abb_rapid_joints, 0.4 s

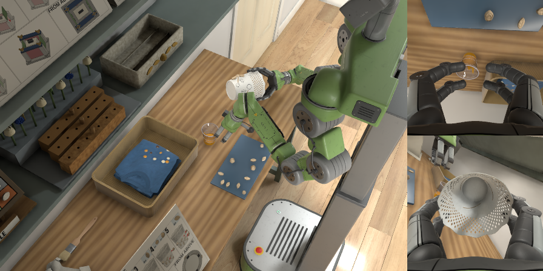R joints 50 -9 45 19 139 -136 -29, 437 -246 162, 57 81 14, 52 -48 71, 112, tips 18 -65 147, 18 64 147, -18 64 147, -18 -62 147. L joints -27 -34 55 84 25 -104 -30, 439 47 138, 34 -3 -94, -1 100 -4, 32, tips 18 25 130, 18 -24 131, -18 -24 130, -18 24 131. Torso joints 828. Base. Camera -22 1138 1606, 28 -55 -78, -87 -49 3
T_ROB_R: MoveAbsJ [49.7,-9.2,45.0,19.2,139.0,-135.5,-29.1], vmax, fine, tool0;
T_ROB_R: g_MoveTo 112.0;
T_ROB_R: Set_thumb [18.5,-64.5,147.0];
T_ROB_R: Set_index [18.4,63.5,147.0];
T_ROB_R: Set_middle [-18.4,63.5,146.9];
T_ROB_R: Set_ring [-18.4,-62.4,147.1];
T_ROB_L: MoveAbsJ [-27.3,-33.5,54.9,83.5,25.4,-104.0,-29.8], vmax, fine, tool0;
T_ROB_L: g_MoveTo 32.4;
T_ROB_L: Set_thumb [18.0,24.5,130.4];
T_ROB_L: Set_index [18.4,-23.8,130.8];
T_ROB_L: Set_middle [-18.4,-23.7,130.4];
T_ROB_L: Set_ring [-18.4,23.6,130.7];
Set_torso [828.1];
Set_base [0.0,0.0,0.0];

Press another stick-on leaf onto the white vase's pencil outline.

T_ROB_R: MoveAbsJ [49.6,-8.8,45.2,18.1,138.9,-135.7,-25.7], vmax, fine, tool0;
T_ROB_R: g_MoveTo 97.0;
T_ROB_R: Set_thumb [17.9,-34.5,150.0];
T_ROB_R: Set_index [20.4,24.6,148.0];
T_ROB_R: Set_middle [-16.4,22.5,147.9];
T_ROB_R: Set_ring [-16.4,-25.3,148.1];
T_ROB_L: MoveAbsJ [-15.6,-39.4,46.4,86.6,19.2,-89.5,-40.2], vmax, fine, tool0;
T_ROB_L: g_MoveTo 32.5;
T_ROB_L: Set_thumb [18.0,25.1,130.8];
T_ROB_L: Set_index [18.4,-23.9,130.7];
T_ROB_L: Set_middle [-18.4,-23.8,130.4];
T_ROB_L: Set_ring [-18.4,23.5,130.6];
Set_base [-0.1,0.0,0.0];
